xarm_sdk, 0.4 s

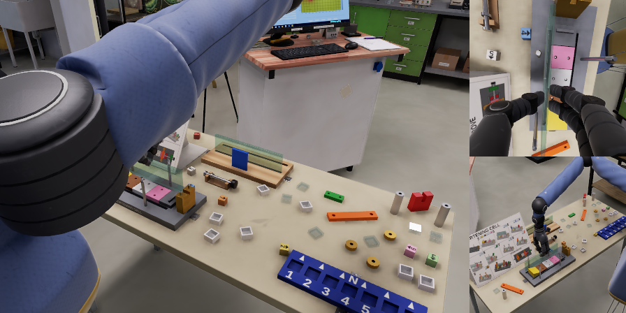R 678 37 119, -9 2 -100, -97 24 9, 3, tips 0 -15 176, 15 10 177, -15 10 177. Base. Camera -160 -498 727, 81 24 -53, 29 -96 2
arm.set_servo_cartesian([677.6, 37.2, 119.2, 174.7, 0.1, -104.1])
arm.set_gripper_position(16)
arm.move_thumb(0.0, -15.2, 175.9)
arm.move_index(15.2, 10.1, 177.4)
arm.move_middle(-15.2, 10.1, 177.4)
base.move(0.0, 0.0, 0.0)

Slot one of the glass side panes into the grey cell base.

arm.set_servo_cartesian([678.7, 37.2, 119.2, 174.7, 0.1, -104.1])
arm.set_gripper_position(0)
arm.move_thumb(0.0, 2.5, 167.9)
arm.move_index(15.2, -3.2, 171.0)
arm.move_middle(-15.2, -3.1, 171.6)
